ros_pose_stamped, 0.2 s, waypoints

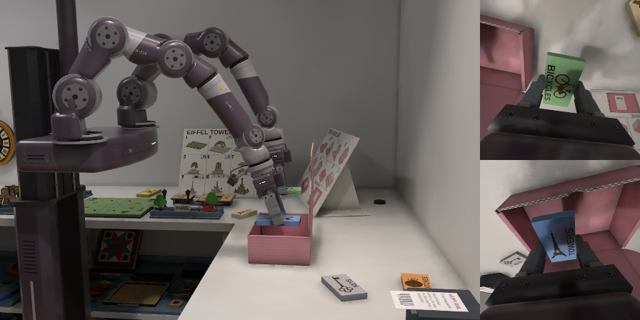R 531 -40 862, 34 0 -94, -1 100 0, 57. L 513 202 890, 18 1 -98, -7 100 0, 57. Base. Camera 680 -1350 1208, -19 97 -15, 98 19 -2
right_pose: {position: {x: 0.5309, y: -0.0397, z: 0.8616}, orientation: {x: -0.007, y: 0.985, z: 0.000, w: 0.174}}
right_gripper: {position: 0.0570}
left_pose: {position: {x: 0.5128, y: 0.2016, z: 0.8896}, orientation: {x: -0.034, y: 0.995, z: 0.001, w: 0.092}}
left_gripper: {position: 0.0570}
base: {forward: 0.0000, left: 0.0000, turn_left: 0.000}

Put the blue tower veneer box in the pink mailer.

right_pose: {position: {x: 0.5386, y: -0.0384, z: 0.8273}, orientation: {x: -0.006, y: 0.985, z: 0.000, w: 0.175}}
right_gripper: {position: 0.0550}
left_pose: {position: {x: 0.5138, y: 0.2018, z: 0.8890}, orientation: {x: -0.034, y: 0.995, z: 0.001, w: 0.092}}
left_gripper: {position: 0.0550}
